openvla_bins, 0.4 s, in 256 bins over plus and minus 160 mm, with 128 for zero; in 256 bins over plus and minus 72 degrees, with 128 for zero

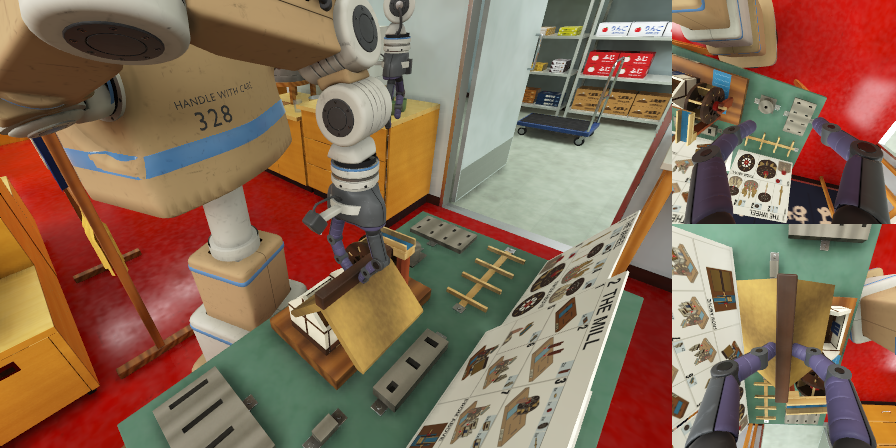R 31 69 498, 4 84 55, -71 -36 61, 12, tips 0 -15 146, 0 14 146. L 143 -266 822, 4 83 55, 41 -51 75, 66, tips 0 42 146, 0 -41 146. Base. Camera 597, -4 -83 -55

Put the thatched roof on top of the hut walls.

114 116 150 128 128 128 0 128 128 127 128 128 128 128 128 128 128 128 128 134 128 128 128 128 128 128 128 128 128
